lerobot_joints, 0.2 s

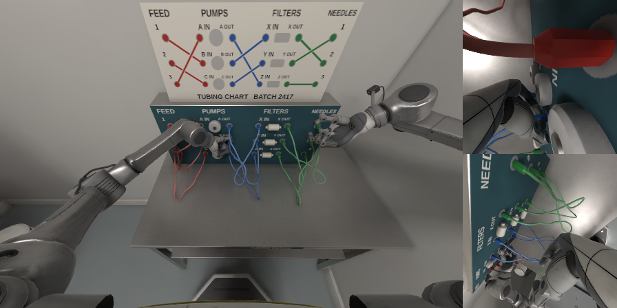R joints 39 87 -44 101 -39 63 -77, 541 -260 380, 9 100 0, 0 0 -100, 17, tips 16 27 122, 18 74 124, 7 47 80, -11 44 71. L joints 46 34 -40 88 -120 61 -12, 699 3 179, 56 -80 -22, 8 -21 97, 2, tips 18 -38 122, 19 -63 124, 7 -49 68, -11 -47 60. Torso joints 784. Base. Head 0 46. Camera 138 -2 684, 69 0 -72, 0 -100 0
{"right_j1.pos": 39.2, "right_j2.pos": 86.6, "right_j3.pos": -43.9, "right_j4.pos": 101.2, "right_j5.pos": -38.6, "right_j6.pos": 62.8, "right_j7.pos": -77.4, "right_grip.pos": 16, "right_thumb_x.pos": 15.9, "right_thumb_y.pos": 27.1, "right_thumb_z.pos": 121.7, "right_index_x.pos": 17.9, "right_index_y.pos": 73.8, "right_index_z.pos": 123.6, "right_middle_x.pos": 7.0, "right_middle_y.pos": 46.7, "right_middle_z.pos": 79.7, "right_ring_x.pos": -10.8, "right_ring_y.pos": 43.8, "right_ring_z.pos": 71.3, "left_j1.pos": 46.2, "left_j2.pos": 33.8, "left_j3.pos": -39.9, "left_j4.pos": 87.9, "left_j5.pos": -120.3, "left_j6.pos": 61.4, "left_j7.pos": -12.1, "left_grip.pos": 2, "left_thumb_x.pos": 17.7, "left_thumb_y.pos": -38.3, "left_thumb_z.pos": 121.7, "left_index_x.pos": 19.0, "left_index_y.pos": -63.5, "left_index_z.pos": 124.2, "left_middle_x.pos": 7.0, "left_middle_y.pos": -48.9, "left_middle_z.pos": 67.7, "left_ring_x.pos": -10.8, "left_ring_y.pos": -47.1, "left_ring_z.pos": 59.8, "t1.pos": 784.2, "forward.pos": 0.0, "left.pos": 0.0, "turn_left.pos": 0.0, "pan.pos": 0.0, "tilt.pos": 45.9}

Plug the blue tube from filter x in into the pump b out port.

{"right_j1.pos": 39.1, "right_j2.pos": 86.7, "right_j3.pos": -43.8, "right_j4.pos": 101.3, "right_j5.pos": -38.5, "right_j6.pos": 62.8, "right_j7.pos": -77.4, "right_grip.pos": 17, "right_thumb_x.pos": 15.5, "right_thumb_y.pos": 26.7, "right_thumb_z.pos": 121.6, "right_index_x.pos": 17.8, "right_index_y.pos": 74.0, "right_index_z.pos": 123.2, "right_middle_x.pos": 6.2, "right_middle_y.pos": 46.9, "right_middle_z.pos": 79.3, "right_ring_x.pos": -10.8, "right_ring_y.pos": 43.9, "right_ring_z.pos": 71.0, "left_j1.pos": 46.0, "left_j2.pos": 34.0, "left_j3.pos": -39.9, "left_j4.pos": 88.6, "left_j5.pos": -120.3, "left_j6.pos": 61.7, "left_j7.pos": -11.7, "left_grip.pos": 0, "left_thumb_x.pos": 18.7, "left_thumb_y.pos": -45.3, "left_thumb_z.pos": 119.7, "left_index_x.pos": 20.0, "left_index_y.pos": -56.4, "left_index_z.pos": 121.2, "left_middle_x.pos": 7.0, "left_middle_y.pos": -48.9, "left_middle_z.pos": 67.8, "left_ring_x.pos": -10.8, "left_ring_y.pos": -47.1, "left_ring_z.pos": 59.9, "t1.pos": 784.2, "forward.pos": 0.0, "left.pos": 0.0, "turn_left.pos": 0.0, "pan.pos": 0.0, "tilt.pos": 45.9}
